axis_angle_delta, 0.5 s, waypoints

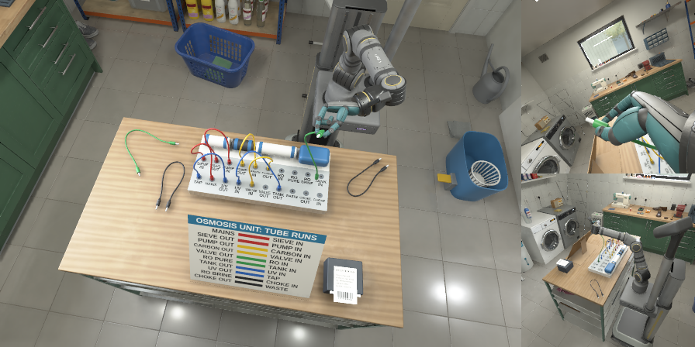R 573 -132 502, 88 -37 -30, -38 -92 0, 2, tips 15 30 104, 13 51 106, 6 38 53. Base. Camera 1063 -235 1191, -45 -5 -89, -14 99 2

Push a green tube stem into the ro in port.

position: 0.0 0.0 0.0; gripper: 0.0; thumb: 0.0 1.0 -0.3; index: 0.2 -1.1 -0.4; middle: 0.0 0.0 0.0
base: 0.0 0.0 0.0
